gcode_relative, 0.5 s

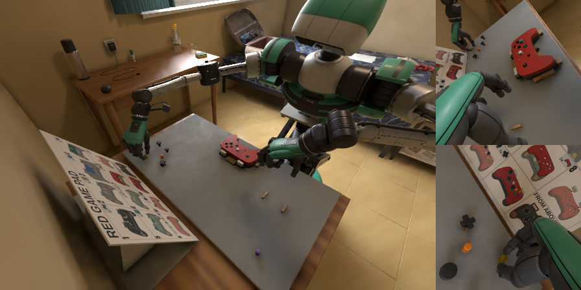R 717 -371 35, 0 0 -100, 88 48 0, 7, tips 15 31 124, 15 62 126, 6 44 74, -10 41 66, -22 39 60. L 503 73 116, 0 0 -100, -16 99 0, 78, tips 15 0 124, 24 -93 125, 6 -94 125, -10 -40 66, -21 -39 60. Base. Camera 913 213 564, -54 -52 -67, -68 73 -2

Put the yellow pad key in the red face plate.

T1 G91 G1 X0.0 Y0.0 Z0.0 A0.0 B0.0 C0.0 S0.0
T1 M100 (thumb) 1.1 5.0 -1.6
T1 M100 (index) 1.5 -7.2 -2.1
T1 M100 (little) 0.8 -0.2 -1.0
T2 G91 G1 X0.0 Y0.0 Z0.0 A0.0 B0.0 C0.0 S78.4
